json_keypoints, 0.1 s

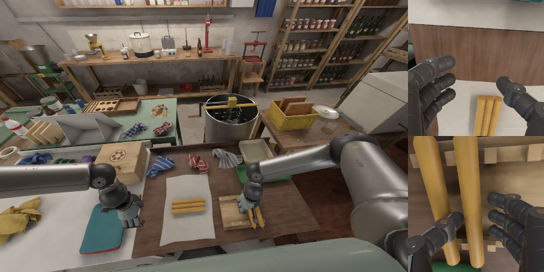R 331 -264 39, 0 -15 -99, 1 99 -15, 29, tips 0 -24 145, 23 22 147, 0 22 147, -23 22 147. L 332 264 134, 0 0 -100, 100 -1 0, 49, tips 0 34 145, 23 -33 147, 0 -33 147, -23 -33 147. Base. Camera 134 -8 816, 68 -8 -73, -11 -99 0
{"right": {"points": [331.4, -246.9, 157.7, 330.6, -288.5, 42.6, 331.2, -240.4, 35.4], "thumb": [0.0, -23.9, 145.0], "index": [23.0, 22.0, 147.0], "middle": [0.0, 22.4, 146.9], "ring": [-23.0, 21.7, 146.5]}, "left": {"points": [331.6, 263.6, 253.6, 366.2, 263.7, 133.7, 297.0, 264.3, 133.6], "thumb": [0.0, 34.2, 144.8], "index": [23.0, -32.7, 146.7], "middle": [0.0, -32.7, 146.7], "ring": [-23.0, -32.7, 146.7]}, "base": [0.0, 0.0, 0.000]}

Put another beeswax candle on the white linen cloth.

{"right": {"points": [331.2, -246.7, 155.2, 330.5, -288.1, 39.9, 331.1, -240.1, 32.9], "thumb": [0.0, -24.2, 144.9], "index": [23.0, 22.5, 146.9], "middle": [0.0, 22.2, 146.8], "ring": [-23.0, 21.4, 146.6]}, "left": {"points": [331.6, 263.6, 253.6, 366.5, 263.8, 133.6, 296.7, 264.3, 133.6], "thumb": [0.0, 34.7, 144.8], "index": [23.0, -33.1, 146.8], "middle": [0.0, -33.1, 146.8], "ring": [-23.0, -33.1, 146.8]}, "base": [-0.2, 0.0, 0.000]}
